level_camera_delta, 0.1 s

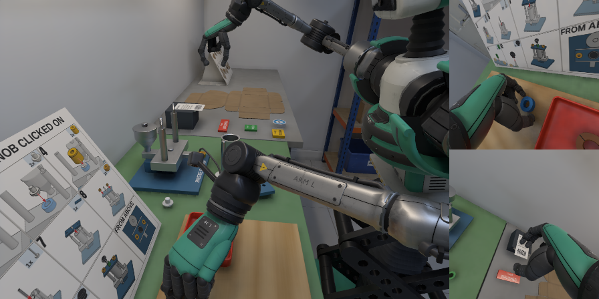R -30 151 927, 0 100 0, -96 0 27, 42, tips 15 18 124, 24 75 125, 6 76 125, -10 40 66, -22 39 59. L -45 397 286, -1 100 0, 69 1 72, 28, tips 15 -18 124, 15 -76 125, 6 -44 74, -10 -40 66, -21 -39 60. Base. Camera 422, 1 46 89, 100 -2 0

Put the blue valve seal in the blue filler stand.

R500500500500500500499t500500500i500500500m500500500r500501500l500501499 L500499500500500500492t500495500i500507500m500500500r500500500l500500500 B500500500
